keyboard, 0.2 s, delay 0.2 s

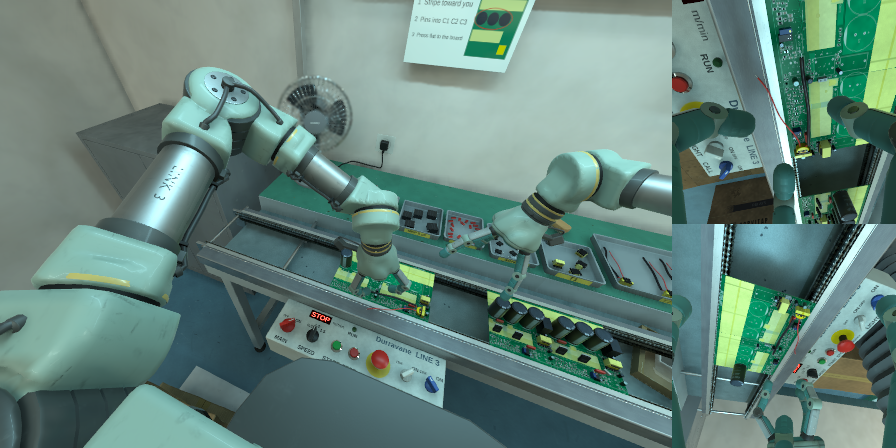R 322 434 351, -33 95 1, -50 -16 -85, 142, tips 0 -82 146, 71 41 147, -71 41 146. L 115 517 343, 17 98 4, -1 -4 100, 57, tips 0 45 146, 28 -16 135, -27 -16 134. Base. Head 22 42. Camera 679, 2 68 73, 100 -3 0

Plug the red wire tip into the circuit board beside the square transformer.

L> d2 f5 s1 i1 e6 j2 x29 thumb 0 -6 -2 index -1 0 0 middle 1 1 0
